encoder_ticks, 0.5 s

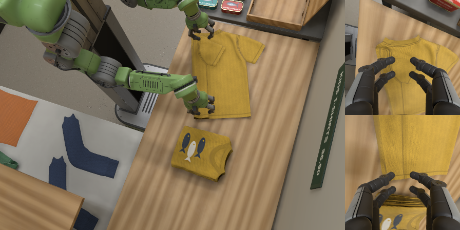R joints -3 -35 68 69 39 -111 19, 460 -163 879, 19 7 -98, 92 33 20, 32, tips 19 -24 147, 18 24 147, -18 24 147, -18 -24 147. L joints -11 -20 8 129 124 135 -27, 354 171 883, 19 7 -98, 95 25 20, 32, tips 18 24 147, 18 -24 146, -18 -24 146, -18 24 146. Torso joints 770. Base. Camera 657 -511 2052, -25 23 -94, 93 33 -17
2014,1651,2821,2832,2494,790,2267,32,19,-24,147,18,24,147,-18,24,147,-18,-24,147,1924,1817,2134,3516,3456,3580,1744,32,18,24,147,18,-24,146,-18,-24,146,-18,24,146,770,0,0,2048

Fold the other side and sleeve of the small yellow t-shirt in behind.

1980,1830,2795,2665,2495,752,2316,22,19,-20,146,18,19,146,-18,20,146,-18,-19,146,1985,1961,2187,3335,3411,3682,1536,28,18,22,147,18,-22,146,-18,-23,146,-18,22,146,770,0,0,2048
